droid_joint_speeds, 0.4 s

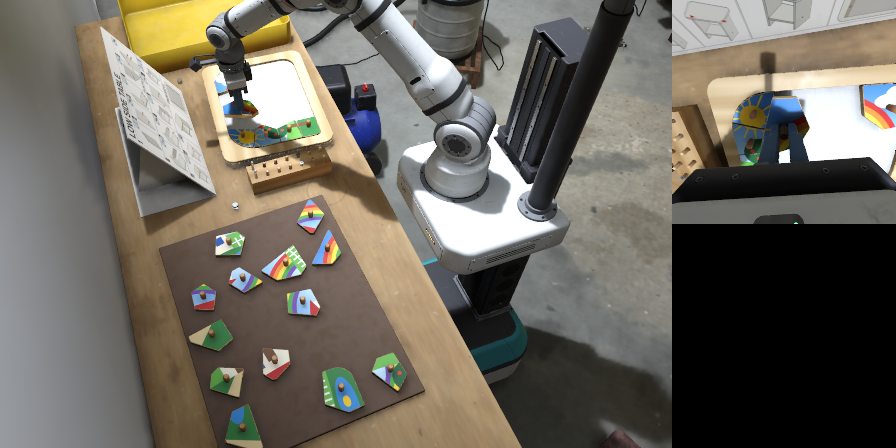R joints 45 41 89 0 51 -42, 482 -423 960, -1 0 -100, -4 -100 0, 11. Torso joints 543. Base. Camera 652 827 2078, -20 -56 -80, -94 34 -1

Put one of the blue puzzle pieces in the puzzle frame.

[0.01, 0.05, -0.01, 0.01, -0.03, -0.11, 1.00, 0.000, 0.000, 0.000, 0.000]
